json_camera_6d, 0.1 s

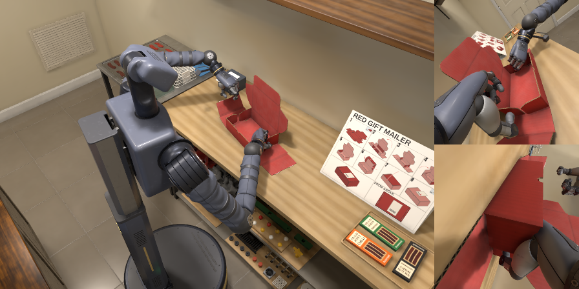R 243 -13 1630, 78 7 63, -46 -63 63, 0, tips 18 37 107, 19 50 108, 6 46 62, -10 43 56, -22 42 51. L 65 -219 1697, 22 80 55, -67 -28 69, 29, tips 16 -17 107, 16 -78 107, 6 -44 75, -10 -40 66, -22 -39 60. Base. Camera 1975, -5 -71 -70
{"right": {"position": [0.243, -0.013, 1.630], "rotation": [-0.437, 0.776, 0.455, -0.456, -0.627, 0.632], "gripper": 0.000, "thumb": [0.018, 0.037, 0.107], "index": [0.019, 0.050, 0.108], "middle": [0.006, 0.046, 0.062], "ring": [-0.010, 0.043, 0.056], "little": [-0.022, 0.042, 0.051]}, "left": {"position": [0.065, -0.219, 1.697], "rotation": [-0.708, 0.522, -0.476, -0.671, -0.284, 0.685], "gripper": 0.029, "thumb": [0.016, -0.017, 0.107], "index": [0.016, -0.078, 0.107], "middle": [0.006, -0.044, 0.075], "ring": [-0.010, -0.040, 0.066], "little": [-0.022, -0.039, 0.060]}, "base": [0.000, 0.000, 0.000]}

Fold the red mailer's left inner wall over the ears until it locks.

{"right": {"position": [0.244, -0.012, 1.630], "rotation": [-0.431, 0.776, 0.460, -0.456, -0.628, 0.631], "gripper": 0.000, "thumb": [0.021, 0.060, 0.089], "index": [0.024, 0.031, 0.092], "middle": [0.006, 0.046, 0.063], "ring": [-0.010, 0.043, 0.056], "little": [-0.021, 0.042, 0.051]}, "left": {"position": [0.061, -0.253, 1.729], "rotation": [-0.657, 0.550, -0.516, -0.695, -0.176, 0.698], "gripper": 0.028, "thumb": [0.016, -0.016, 0.106], "index": [0.016, -0.078, 0.107], "middle": [0.005, -0.044, 0.075], "ring": [-0.010, -0.040, 0.065], "little": [-0.021, -0.039, 0.059]}, "base": [0.000, 0.000, 0.000]}
